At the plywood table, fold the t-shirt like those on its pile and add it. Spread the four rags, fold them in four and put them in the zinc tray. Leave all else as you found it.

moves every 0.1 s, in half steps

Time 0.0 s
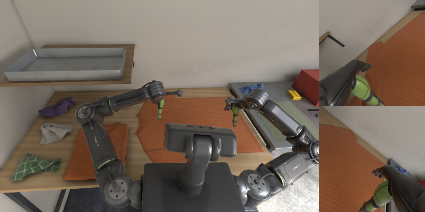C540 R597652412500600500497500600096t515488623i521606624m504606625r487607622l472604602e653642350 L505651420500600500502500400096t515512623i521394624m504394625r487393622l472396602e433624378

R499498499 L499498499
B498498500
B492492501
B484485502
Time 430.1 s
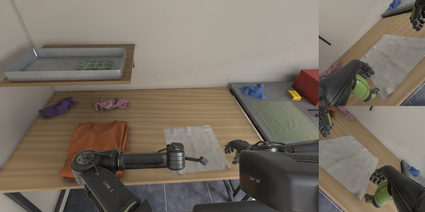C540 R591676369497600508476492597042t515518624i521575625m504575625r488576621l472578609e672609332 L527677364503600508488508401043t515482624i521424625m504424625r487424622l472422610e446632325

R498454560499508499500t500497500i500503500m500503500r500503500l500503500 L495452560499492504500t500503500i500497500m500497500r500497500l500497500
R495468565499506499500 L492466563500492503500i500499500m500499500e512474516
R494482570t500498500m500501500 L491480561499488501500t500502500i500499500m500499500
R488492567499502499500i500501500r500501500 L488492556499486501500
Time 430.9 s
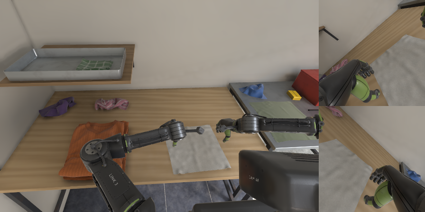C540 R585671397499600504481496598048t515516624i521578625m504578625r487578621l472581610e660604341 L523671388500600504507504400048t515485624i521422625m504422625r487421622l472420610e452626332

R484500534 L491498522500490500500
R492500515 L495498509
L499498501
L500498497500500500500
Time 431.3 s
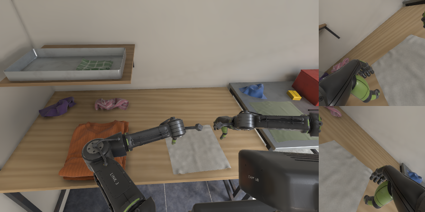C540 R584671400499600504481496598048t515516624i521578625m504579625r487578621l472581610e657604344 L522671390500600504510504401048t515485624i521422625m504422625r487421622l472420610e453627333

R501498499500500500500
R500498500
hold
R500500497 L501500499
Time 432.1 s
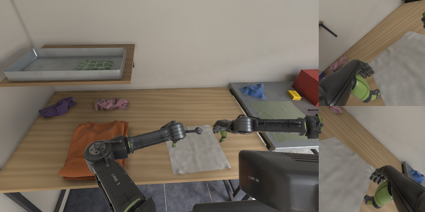C540 R584678399499600502482498598048t515516624i521578625m504579625r487578621l472581610e657607345 L523679390500600502510502401048t515485624i521422625m504422625r487421622l472420610e454630333

R498556490 L507556495e506520502
R498548493500502500500 L504550496
R500538494 L501540496
R501528496500500500500e492510506 L500530497
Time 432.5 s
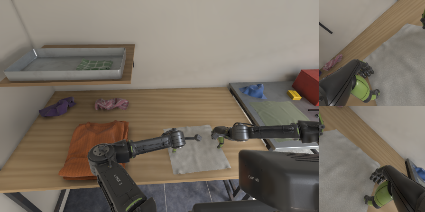C540 R584689398499600502483498599048t515516624i521578625m504579625r487578621l472581610e655613347 L524689390500600502510502401048t515485624i521422625m504422625r487421622l472420610e455634334

R500520497e493504505 L499520499
R500512500e497508503 L500514497
R501508499
hold
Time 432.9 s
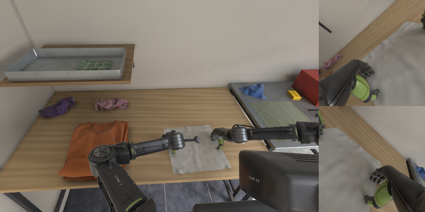C540 R584691398499600502483498599048t515516624i521578625m504579625r487578621l472581610e655614347 L524691390500600502510502401048t514484624i521422625m504422625r487421622l472420610e455636333

Lt501500500
hold
Rt500501500i500499500r500496500l500495500 Lr500505500l500504500
Rt501506500i500497500m500498500r500494500l500494500 Lt501494500i500503500m500502500r500506500l500506500
Rt501513498i500493499m500497499 L501504499t501488499i500506500m500503500
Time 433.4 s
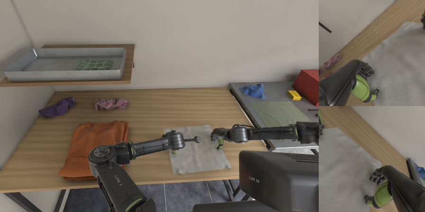C540 R584691398499600502483498599045t515517624i521576625m504578625r487574621l472576610e655614347 L524691390500600502510502401044t514483624i521424625m504423625r487426622l472424610e455636333

R501504499t502522496i500489498m500494499 Lt502479496i499511498m500506499r500503500
Rt502528492i500486497m500491498r500497500l500497500 Lt503472493i499515497m500509498r500503500l500503500
Rt502520494i500489498m500492499r500496500l500496500 L499504499t502480494m500509498r500505500l500505500
R500502497t501508498i500493499m500493500r500494500l500494500 Lt501492498r500506500l500506500
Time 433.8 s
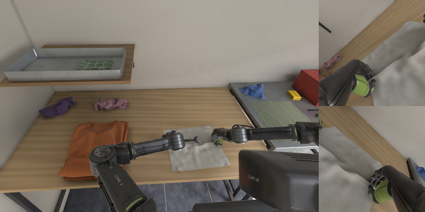C540 R584691399499600502483498599005t517545617i521561623m504568623r488570621l472572610e655614347 L524692390500600502510502401005t517455618i520439623m504433623r487431622l472429610e455636333

Rt499498502i500498500r500494500l500494500 Lt499502502i500502501m500504501r500507500l500506500
Rt499495503i500500501m500497501r500494500l501494500 Lt499506503i500500501r500506500l500505500
Rt499493503i500501501l501495500 Lt499507503i500499501l500504500
R500500497501500501500r500496500l500496500 L500500497500500500500m500502501r500504500l500504500
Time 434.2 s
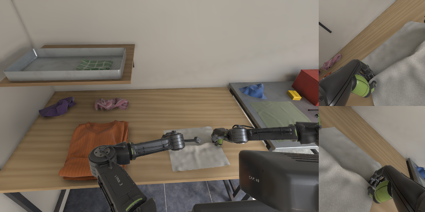C540 R584691399499600503483497599008t516539621i521560623m504564623r488563621l473564610e655614347 L524692390500600503510503401009t516462621i520440623m504435624r487437622l472435610e455636333

Rt499496502m500499501 Lt499511504i501494503m500499502r500497500l500497500
Rt499492503i500503502m500499502r500501500l500502500 Lt499507503i501497502m500501502r500498500l500498500
R500502497500500500500t500498501i500502501m500502501r500500501l500500499 L500502497500500500500t500500501i500499500m500499500r500502500l500502500
Rt501508498i500496499m500499500r500499500l500499500 Lt501490497i500505498m500503499r500505500l500505500
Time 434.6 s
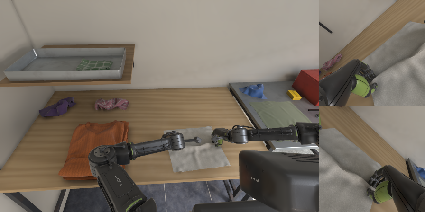C540 R584691399499600504483496598013t516536623i521562625m504564624r488562622l472564609e655615347 L524692390500600503510503401014t515466623i521438625m504436625r487438622l472436610e455636333

R501502496501500499500t502518494i500490497m500496499l500498500 L500504497501500501500t502484494i500509497m500505498
Rt502520492i499489497m501495499 Lt502483494i500509498
Rt502517492i499490496m501494498r500498500l500498500 L500502497503502500500t502483493i499510497m500505499
R500502497501500501500t501516492i499489496l500498500 Lt502483492l500501500
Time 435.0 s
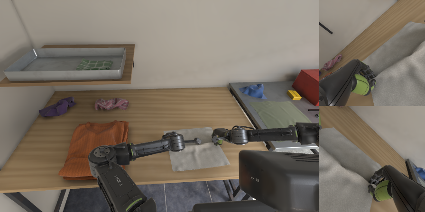C540 R584691398499600505483495598000t517545620i520559624m505561624r488560622l472562609e655615347 L524692390500600505509505401000t516456621i521442624m504440624r487441622l472439610e455636333

Rt502517492i500488496m500495498r500498500l500498500 Lt502482491i499512495m500505498r500502500l500502500
Lt502482491m501506498l500503500
Rm500495499r500498500l500499500 Lr500502500
Rt501517492i499486495m500494499l500498500 Lt502482491i500513495
Rr500498500 Lt502481491i500514495r500501500
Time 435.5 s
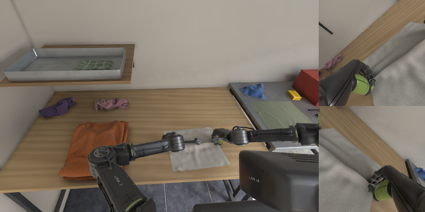C540 R583691398499600505483494598000t517546620i521559624m504559624r488557622l472559609e655615347 L524692390500600505509505401000t516455621i521441624m505441624r487443622l472442610e455637333

Rt501518491m500494498 Lm500505498
Ri499485495l500499500
Rr500499500 Lm500506498r500501500l500501500
Rt502519491 Li499515495
Ri500484494m500494498r500499500l500499500
Lt502480491r500501500
Rt502520490m501493498r500499500 Lt502480490i500515494m500506498l500501500
Rl501499500 Lt502479490i500516494r500501500
Rr500499500 Lm500507497
Ri498483494l500499500 Lr500501500l500501500
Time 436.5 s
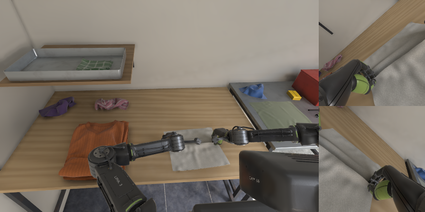C540 R583691398499600505483494598000t518546621i522559625m504558624r488554622l473556609e655615347 L524692390500600505509505401000t517455621i522441625m504442624r487446622l472443610e455637333

R501498499 L500498497t502479489
R501488499 L500488500
R501472501m500494497 L500472503
R500454506503502500500t502521489i500482493 L500454508503500500500
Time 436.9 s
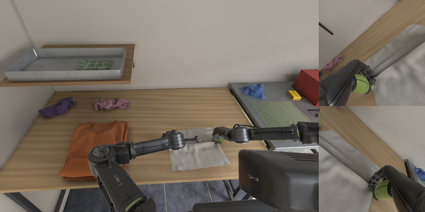C540 R584688399499600505483495598000t517546621i520559626m504557624r488554622l472556609e656614346 L524688391500600505509505401000t517455621i522441625m504443624r487446622l472444610e455635333

R498444509r500499500 L499446510
R498444511e500466494 L499446513503502500500
R498446514501500501500e496470496 L498446517
R498448514l500499500e500474494 L498448520501502501500
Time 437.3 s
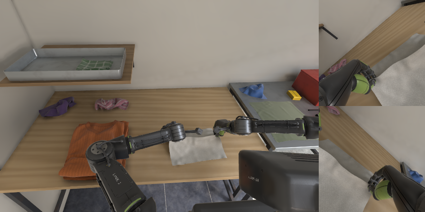C540 R583676402498600507484493598000t517546621i520559626m504557624r488553622l472556609e656608345 L524677394500600507508507401000t517454621i522441625m504443624r487446622l472444610e455630334

R498448517503500500500e498476496 L500448521503504500500
R500450518e494478498 L500450521503504500500
R500452521503500500500e494480498 L499450523503504500500
R499454523503500500500e494482498 L497452524503506500500
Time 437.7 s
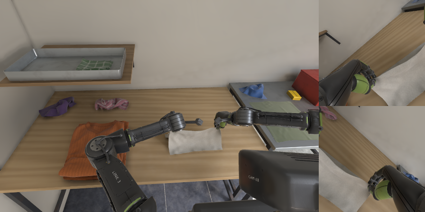C540 R583666406498600508484491598000t517546621i520559626m504557624r488553622l472555609e655603344 L524667399500600508505508400000t517454621i522441625m504443624r487446622l472444610e456625335

R497454524504500501500e493484499 L497454527503506500500
R497456527 L496456531504506501500
R498458530503500500500 L498458536504506501500
R498462533503500500500 L497462537504506498500
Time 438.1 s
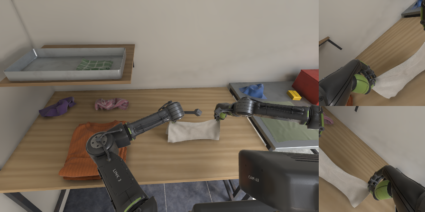C540 R582657413498599510483489598000t517546621i521559626m504557624r488553622l472555609e653599344 L523658407500599511500511401000t517454621i522441625m504443624r487446622l472444610e457621336

R498464536504500501500 L497464540504504498500e512482508
R499468537504500501500 L497468540504504501500
R499474534506500500500 L498474538504506501500
R499484528 L498482533
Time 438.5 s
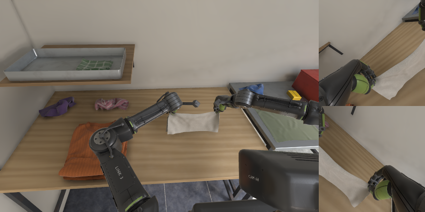C540 R582651421498599513483487598000t517546621i521559626m504557624r488553622l472555609e650598346 L523652416500599513496513401000t516454621i522441625m504443624r487446622l472444610e460618338

R498490520503500500500 L497488521503502500500
hold
R500496500501500501500 Li498516494
hold
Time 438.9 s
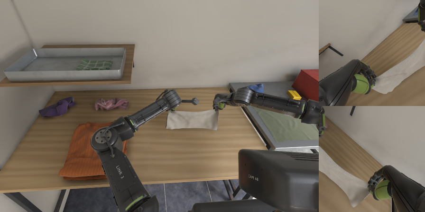C540 R582650423497599514483486598000t517546621i521559626m504557624r488553622l472555609e649598346 L522651418501599514496514401000t516454621i522442625m504443624r487446622l472444610e461618339

Lm501506498
Lt502479489r500501500l500501500
Li497516493
hold
